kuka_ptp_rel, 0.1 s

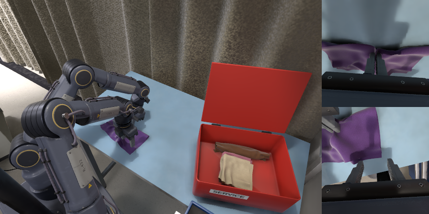R joints -74 54 -51 102 28 54 17, 384 33 83, 0 -1 -100, -5 -100 1, 54. L joints -16 57 -13 75 -6 77 11, 475 128 20, -43 3 -90, -5 -100 0, 3. Torso joints 514. Base. Camera 66 -437 868, 53 45 -72, 65 -76 0

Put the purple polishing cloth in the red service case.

R: PTP_REL {A1 -0.28, A2 0.39, A3 0.14, A4 -0.59, A5 0.19, A6 0.35, A7 0.53}
L: PTP_REL {A1 0.38, A2 0.51, A3 0.14, A4 -0.91, A5 0.22, A6 1.00, A7 -0.33}
L: GRIP(1.6)
